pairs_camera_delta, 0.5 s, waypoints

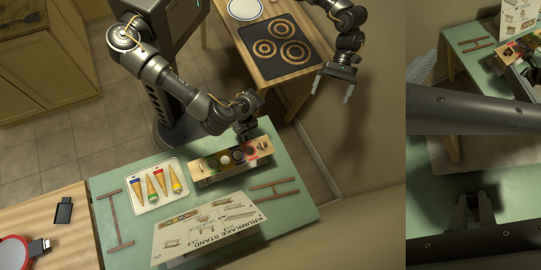R 214 13 1208, 16 61 78, -90 42 -14, 16. L 486 -151 930, -29 94 17, -94 -31 16, 110. Base. Camera 1149, -3 -37 -93

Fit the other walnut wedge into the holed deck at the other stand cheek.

R: position x=-7 y=-5 z=-18 rotation rx=+0.0 ry=+1.2 rz=+1.7 grip=-15 | L: position x=+0 y=+0 z=+0
